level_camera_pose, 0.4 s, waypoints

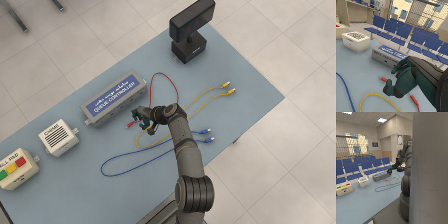R -118 1073 351, -36 89 -28, -62 0 79, 10, tips 14 23 90, 15 55 91, 5 36 62. Base. Camera 1183, 0 94 35, 100 0 0
R470768338464589472438500579010t500500500i500500500m500500500 B500500500

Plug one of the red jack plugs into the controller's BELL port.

R461790348464589472439500579010
